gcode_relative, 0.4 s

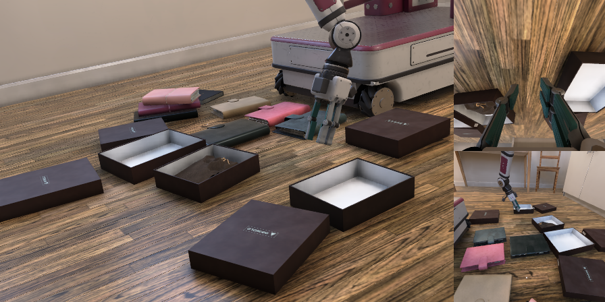R 736 411 96, 43 2 -90, -6 100 0, 40. Camera 1501 1329 522, -45 -82 -35, -85 52 -12

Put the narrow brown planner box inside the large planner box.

G91 G1 X1.9 Y15.4 Z-0.8 A0.2 B-0.1 C-0.2 S40.0
